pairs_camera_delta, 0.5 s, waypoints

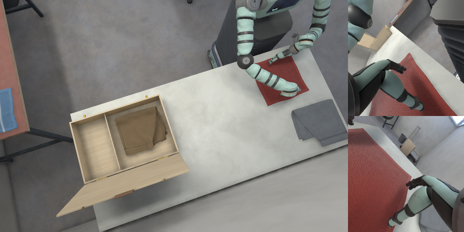R 727 -149 1457, -2 20 98, 97 -25 7, 81, tips 13 -10 103, 18 89 104, 4 89 105. L 670 -369 1501, -1 20 98, 92 -39 9, 81, tips 12 10 103, 18 -88 105, 4 -90 105. Base. Camera 2243, 1 -20 -98

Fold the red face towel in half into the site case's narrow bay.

R: position x=+10 y=+4 z=+27 rotation rx=-0.4 ry=-0.9 rz=-4.2 thumb thumb_x=+0 thumb_y=+0 thumb_z=+0 index index_x=+0 index_y=+0 index_z=+0 middle middle_x=+0 middle_y=+0 middle_z=+0 | L: position x=-11 y=+6 z=+26 rotation rx=-0.5 ry=+0.8 rz=+3.9 thumb thumb_x=+0 thumb_y=+0 thumb_z=+0 index index_x=+0 index_y=-2 index_z=+0 middle middle_x=+0 middle_y=+1 middle_z=-1 | base forward=+0 left=+0 turn_left=+0.0
